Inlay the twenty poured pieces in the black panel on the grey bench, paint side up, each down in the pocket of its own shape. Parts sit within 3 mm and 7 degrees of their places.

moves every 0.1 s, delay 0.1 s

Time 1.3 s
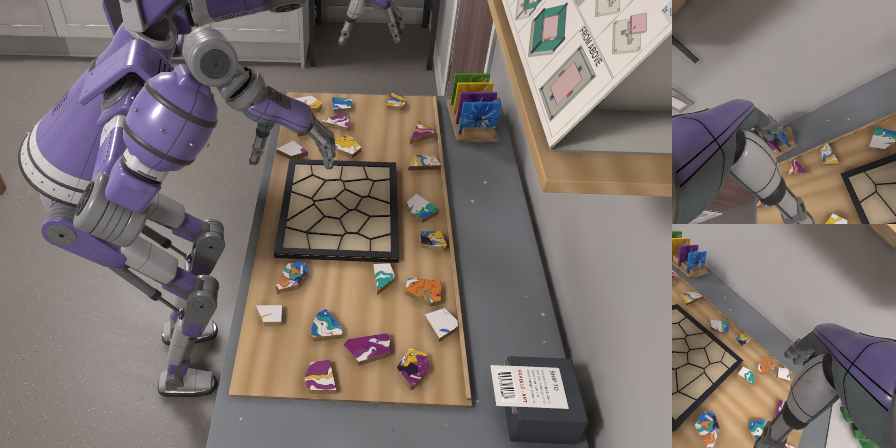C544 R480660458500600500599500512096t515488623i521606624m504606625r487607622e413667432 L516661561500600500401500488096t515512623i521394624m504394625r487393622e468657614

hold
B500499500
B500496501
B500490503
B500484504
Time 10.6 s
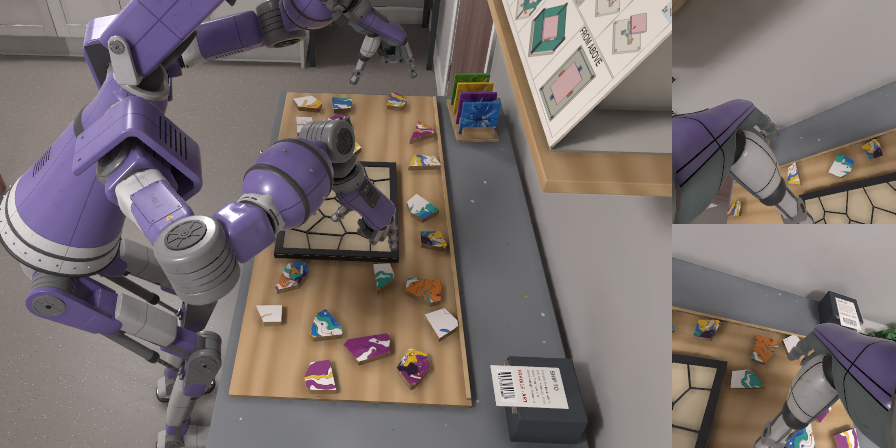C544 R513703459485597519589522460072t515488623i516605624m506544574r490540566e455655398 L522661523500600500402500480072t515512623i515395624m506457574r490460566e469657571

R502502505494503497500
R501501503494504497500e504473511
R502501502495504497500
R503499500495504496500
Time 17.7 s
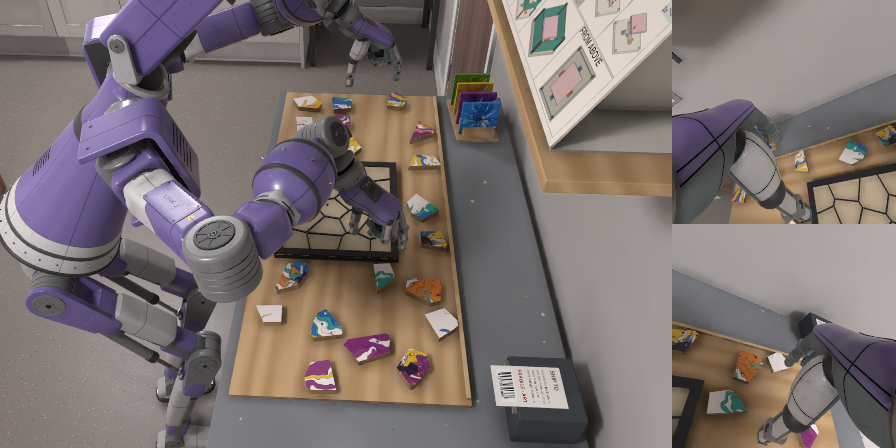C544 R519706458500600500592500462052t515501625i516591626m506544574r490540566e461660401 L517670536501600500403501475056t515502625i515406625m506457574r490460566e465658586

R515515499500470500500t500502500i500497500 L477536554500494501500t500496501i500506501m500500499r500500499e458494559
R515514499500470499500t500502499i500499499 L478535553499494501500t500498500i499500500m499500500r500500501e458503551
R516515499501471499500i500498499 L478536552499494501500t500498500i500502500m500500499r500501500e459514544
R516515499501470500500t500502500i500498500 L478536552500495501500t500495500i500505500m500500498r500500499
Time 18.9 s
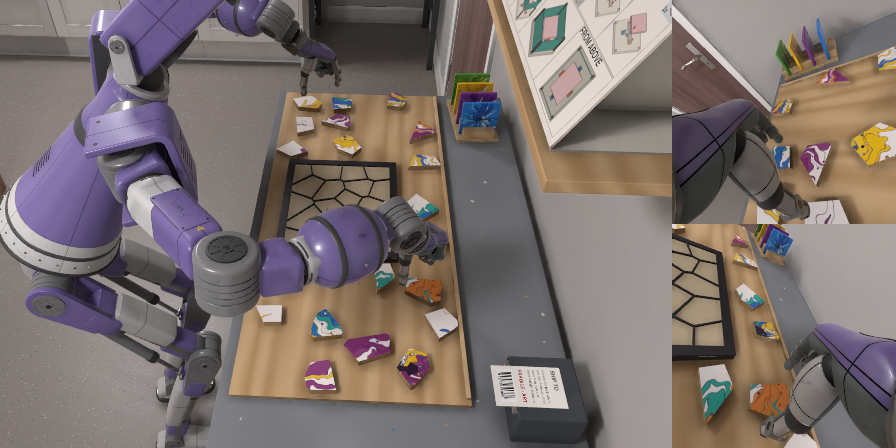C544 R540726457500600500557500582045t515505624i515586626m506544574r490540566e464667402 L486718606500600500413500451054t515500624i515406626m506456574r490460566e400673634

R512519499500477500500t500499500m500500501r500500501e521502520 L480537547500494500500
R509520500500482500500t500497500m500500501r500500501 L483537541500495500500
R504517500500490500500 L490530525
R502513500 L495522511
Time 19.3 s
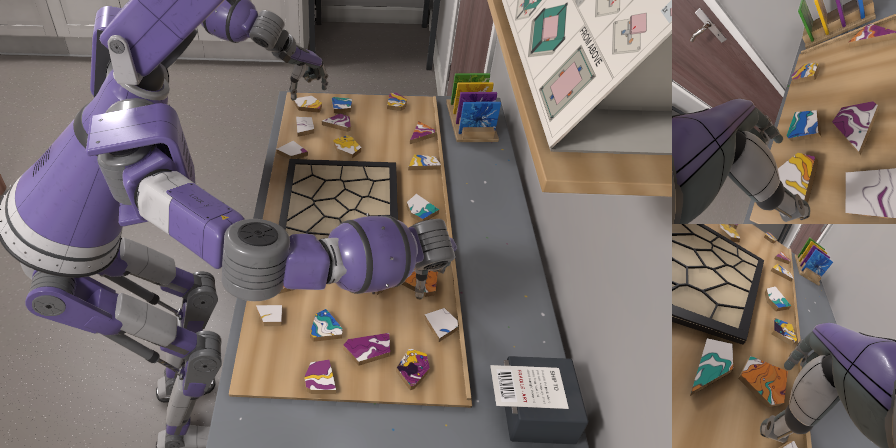C544 R543733457500600500534500594046t515505625i515589626m506543575r490540566e470668408 L480731622500600500416500446054t515500624i515406626m506456574r490460566e389673634

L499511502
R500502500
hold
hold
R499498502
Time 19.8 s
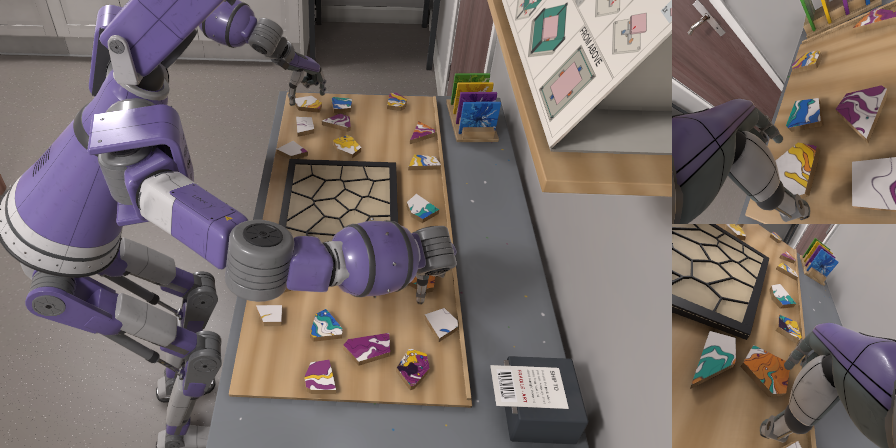C544 R544735457500600500533500594047t515504625i515589626m506543574r490540566e471670409 L479736623500600500416500446054t515500624i515406626m506456574r490460566e388673634

R498497507500501500500
R496497516500503500500
R495499522500504500500
R496501519
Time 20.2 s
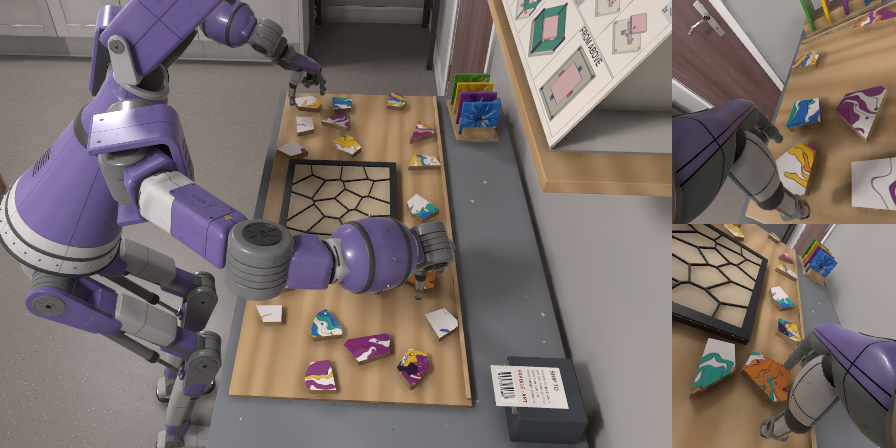C544 R542734461500600500536500593047t515504625i515589626m506543574r490540566e471669409 L479735623500600500416500446054t515500624i515406626m506456574r490460566e388673634

R498504511500502500500
R499503505
hold
hold
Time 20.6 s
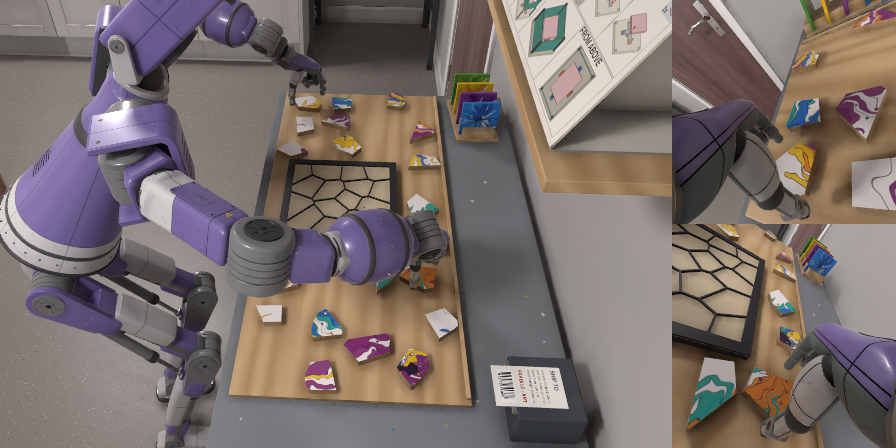C544 R541735465500600500538500592047t515504625i515589626m506543574r490540566e472668410 L479735623500600500416500446054t515500624i515406626m506456574r490460566e388673634

hold
R500505500t500505500i500495500
R500511500t500510500i500489500
R500512500t500511500i500489500e503501503
R500509500t500502500i500498500e503499503
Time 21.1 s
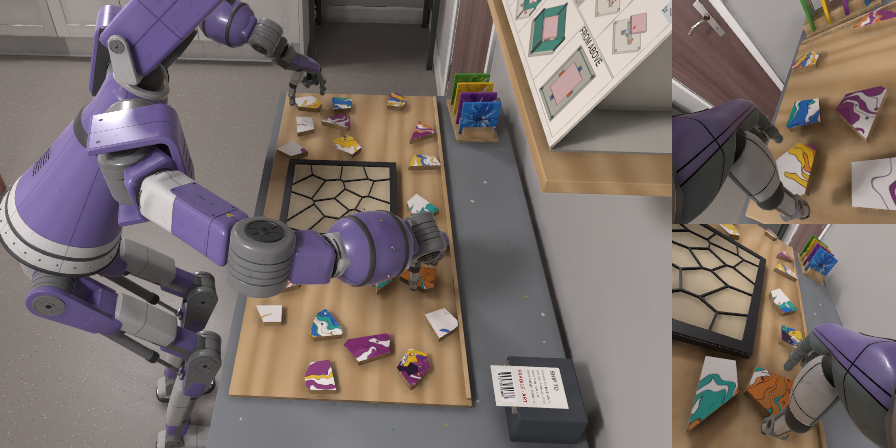C544 R541738466500600500538500592037t515511625i515582626m506543574r490540566e472669411 L479735623500600500416500446054t515500624i515406626m506456574r490460566e388673634

Rt501507499i501494499m500500498r500500498e501499501
Rt501511499i501489499m500500497r500500497
Rm500500497r500500497
R500500500t500511499i501488499m500500497r500500497
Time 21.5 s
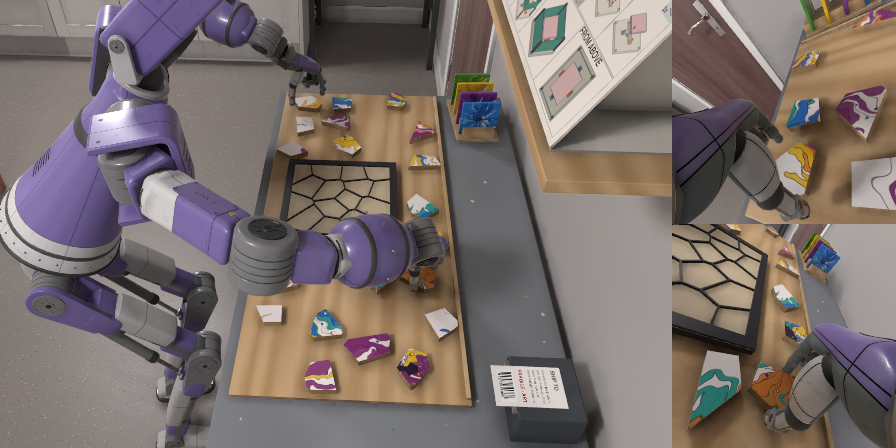C544 R541740466500600500538500592030t515515624i515578625m506543573r490540565e473669411 L479736623500600500416500446054t515500624i515406626m506456574r490460566e388673634

R500499500t500512498i501488498m500500497r500500497
R500494500t500513498m500500497r500500497
R499486500m500500497r500500497
R496474499500502500500
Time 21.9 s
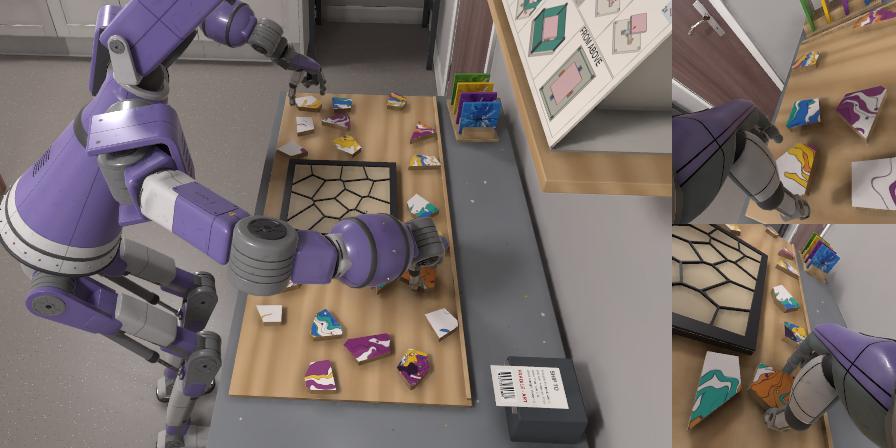C544 R541739466500600500538500592029t515516624i515577625m506543569r490540561e472669411 L479735623500600500416500446054t515500624i515406626m506456574r490460566e388673634

R491463499500505500500m500500497r500501497
R477458499500513500500
R462462498499520500500m500500497r500501498
R451469498500526500500
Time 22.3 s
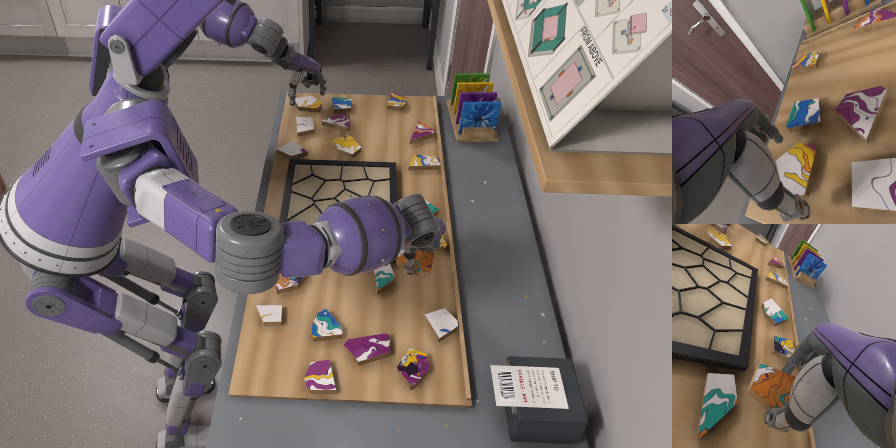C544 R535723465500600500550500587029t515516624i515577625m506544565r490541557e462659402 L479736623500600500416500446054t515500624i515406626m506456574r490460566e388673634

R447476498501529501500t501512498m500501498r500501499
R450482499501527501500
R457485499500523500500
R470489499500517501500
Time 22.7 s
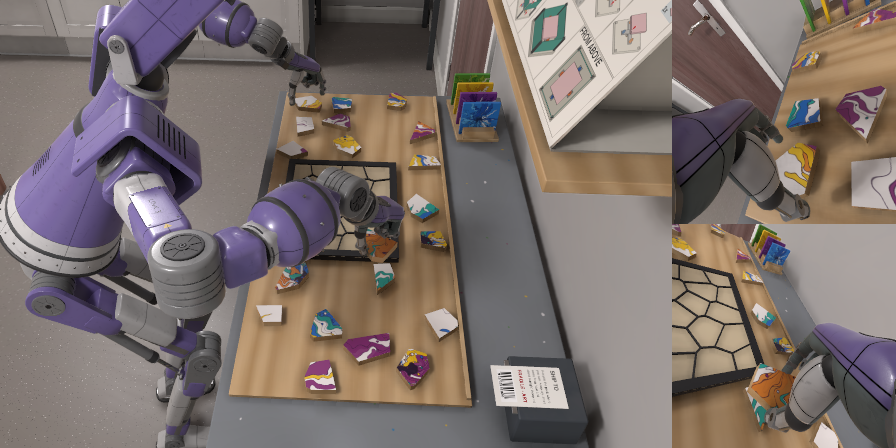C544 R514713464501600500579499561030t515516624i515577625m506544563r490542556e445662391 L479735623500600500416500446054t515500624i515406626m506456574r490460566e388673634

R481493500500511501500
R492497500500505501500
hold
hold
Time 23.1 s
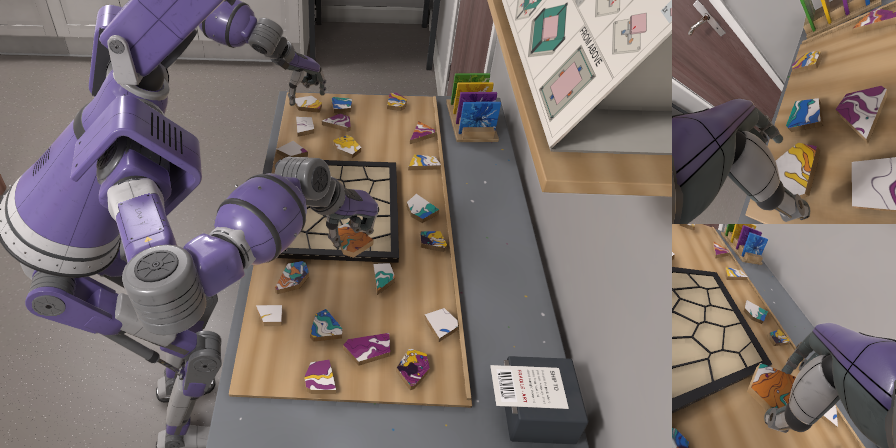C544 R507711464501600500587499549030t515516624i515577625m506544563r490542556e442664389 L479735623500600500416500446054t515500624i515406626m506456574r490460566e388673634

R500500500
hold
hold
Re500493502
hold
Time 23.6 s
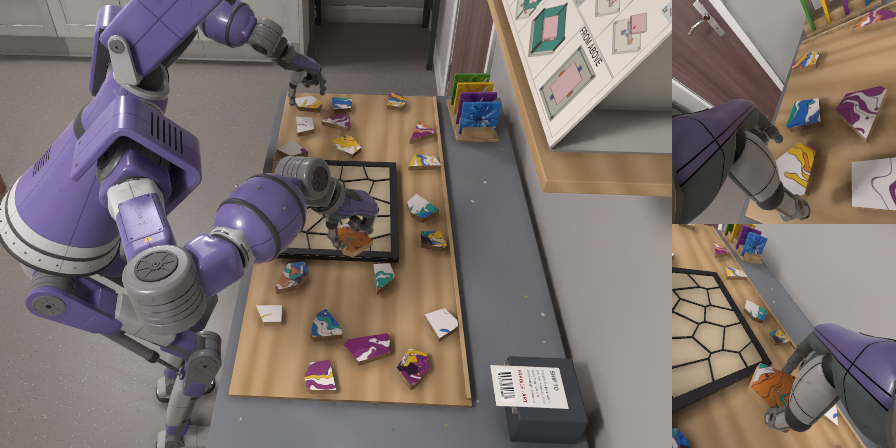C544 R507711464500600500587500550030t515516624i515577625m506544563r490542556e442663390 L479735623500600500416500446054t515500624i515406626m506456574r490460566e388673634

Re499490501
R499501500e499487502
Re499483503
Re499484503
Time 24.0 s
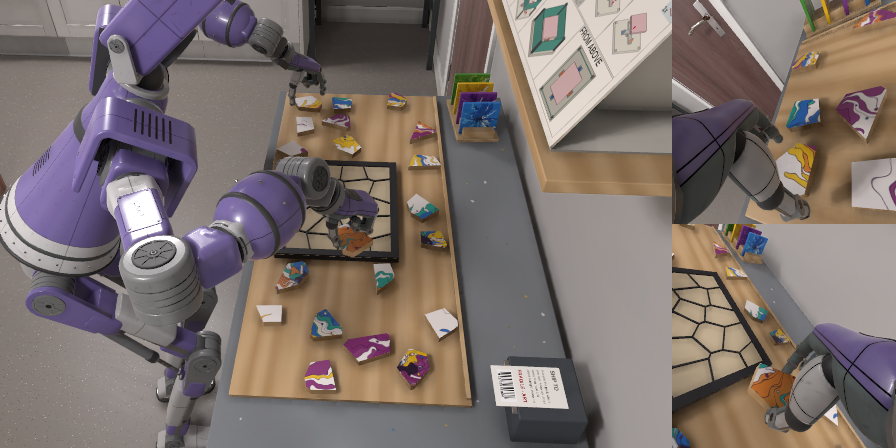C544 R507711464500600500587500550030t515516624i515577625m506544563r490542556e442657390 L479736623500600500416500446054t515500624i515406626m506456574r490460566e388673634

Re499480504
Re499476506
Re499471509
Re499466512
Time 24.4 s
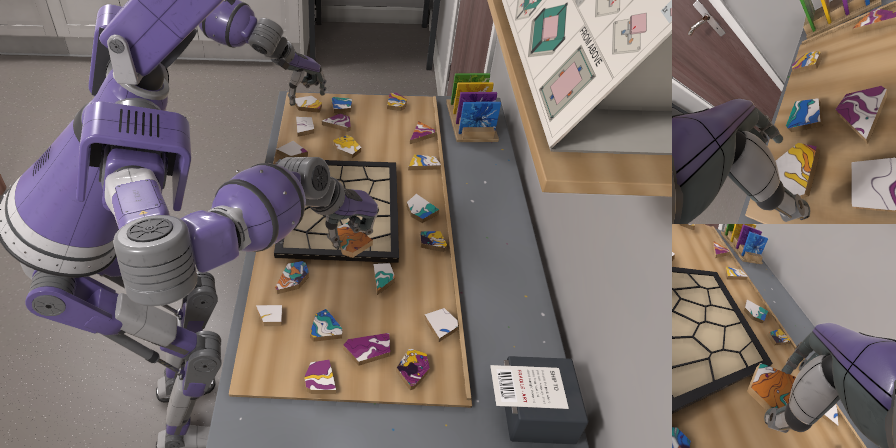C544 R507711464500600500587500550030t515516624i515577625m506544563r490542556e441651391 L479736623500600500416500446054t515500624i515406626m506456574r490460566e388673634

Re499465514
R498502491500499500500t502512499r500501499e492482505
R495505480500497500500
R492508468500494500500
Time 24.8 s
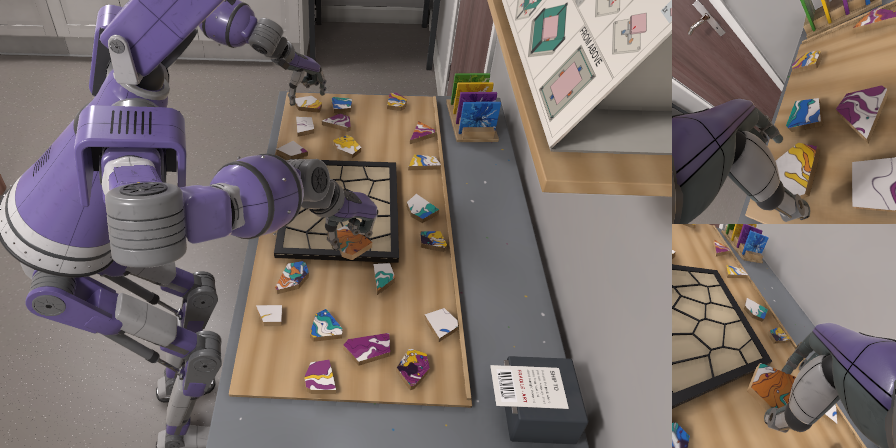C544 R506712461500600500586500551030t515516624i515577625m506544563r490543556e440639395 L479736623500600500416500446054t515500624i515406626m506456574r490460566e388673634

R490509458500491500500
R496507456499487500500
R504502459499483500500
R515496474499480501500
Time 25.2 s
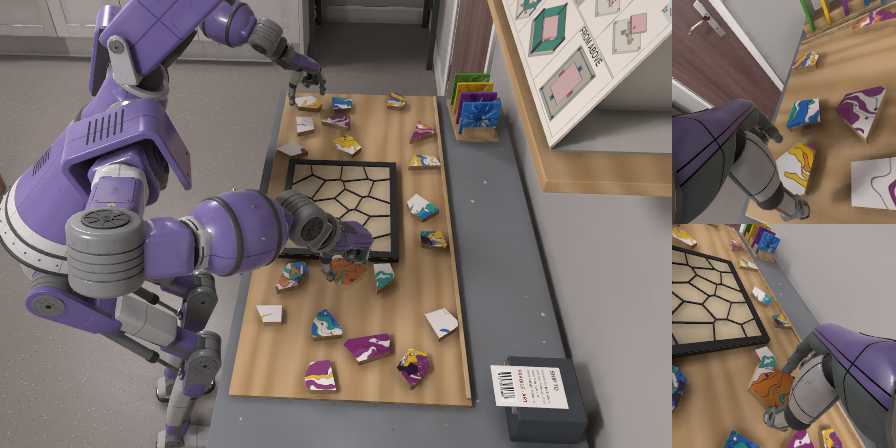C544 R504714443501600500575499566030t516516624i515577625m506544563r490543555e426647388 L479735623500600500416500446054t515500624i515406626m506456574r490460566e388673634

R523489494499481501500
R525486507499484500500
R522487513500489500500e539591508
R518489516500495500500e541576519
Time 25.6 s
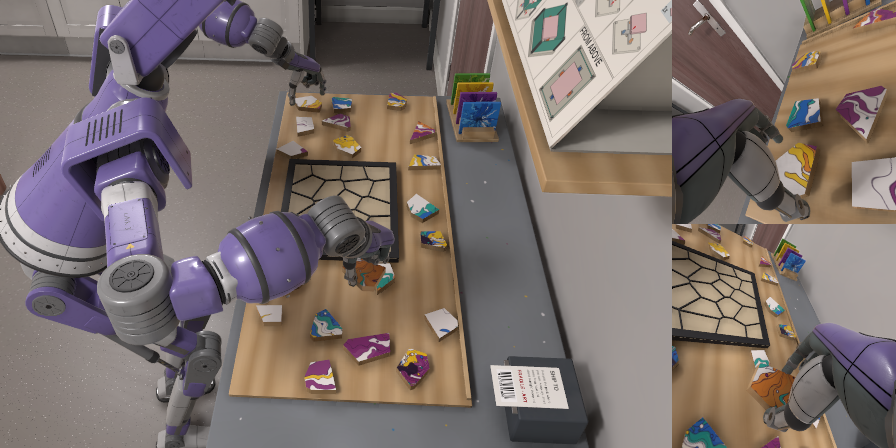C544 R514710443500600501558500581030t516516624i515577625m506544563r490543555e438675388 L479735623500600500416500446054t515500624i515406626m506456574r490460566e388673634

R518488522499496500500e541549524
R514491529499500500500e535527523
R509493540500506500500e530515521
R501498547500512500500e523512518
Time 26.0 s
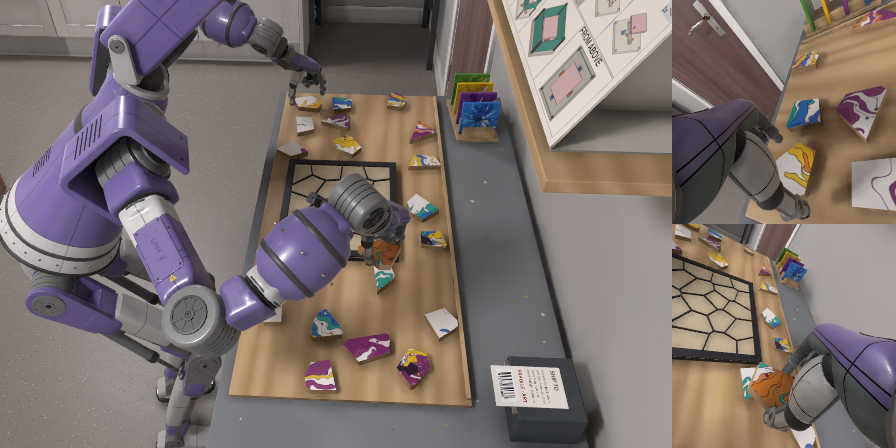C544 R519706453500600500557500582030t516516624i515577625m506544563r490543555e450689395 L479735623500600500416500446054t515500624i515406626m506456574r490460566e388673634

R494502547500517500500
R489505545500519499500
R487507543500521499500t500513498
R485508540500521500500
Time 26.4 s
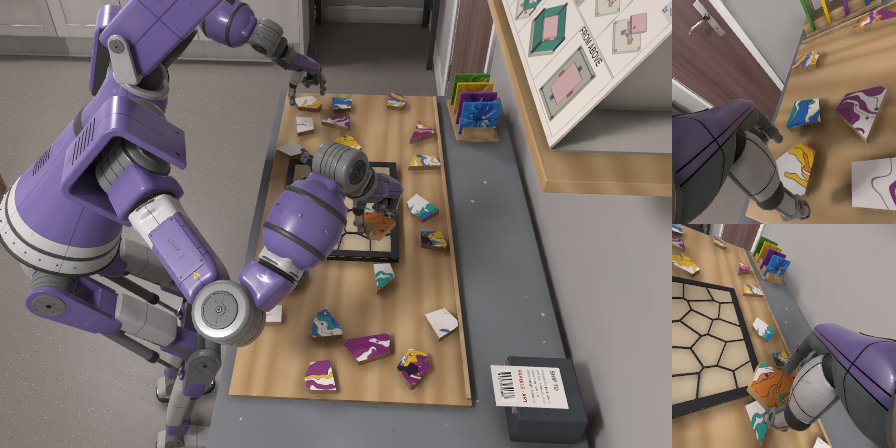C544 R517707472500600500575500566030t516516624i515577625m506544563r490543555e459693403 L479735623500600500416500446054t515500624i515406626m506456574r490460566e388673634

R483509539500522500500
R483510538501522500500
R482510538501523500500
R481510537500523500500e527504539
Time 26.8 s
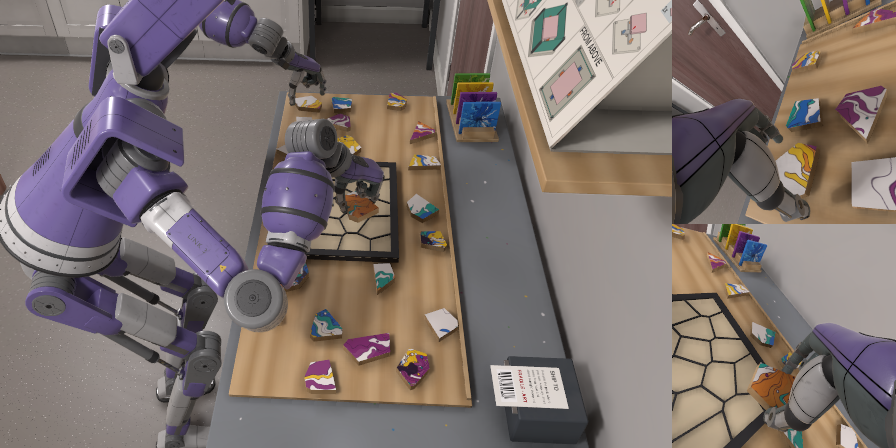C544 R510711488500600500592500539030t516516624i515577625m506544563r490543555e468699414 L479735623500600500416500446054t515500624i515406626m506456574r490460566e388673634

R481510536500523500500e528495539
R481511536500523500500e529486540
R479511537501523501500e531467540
R480510535501522501500e530446540
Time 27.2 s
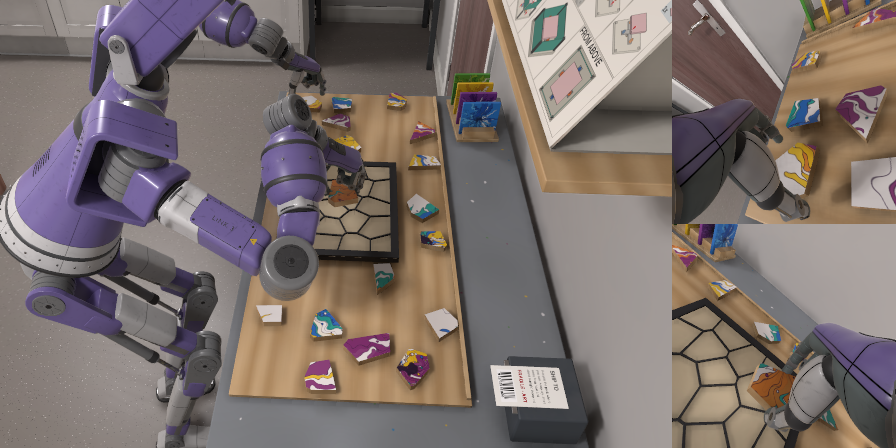C544 R500716506500600500600500502030t516516624i515577625m506544563r490543555e483694435 L479735623500600500416500446054t515500624i515406626m506456574r490460566e388673634

R480512533500523501500e527439544
R480513533500523501500e519447555
R480512533500523500500e511459560
R480512533500524500500e504472562
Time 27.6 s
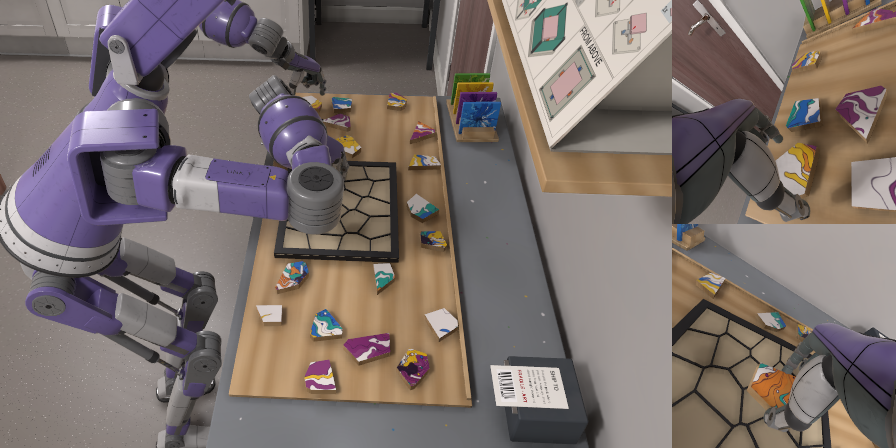C544 R491721520500600500595500470030t516516624i515577625m506544563r490543555e491672457 L479735623500600500416500446054t515500624i515406626m506456574r490460566e388673634

R479516533500524500500e498484563
R481519531500521500500e494491556
R485522524500516499500e492493544
R491520514500510499500e493494529
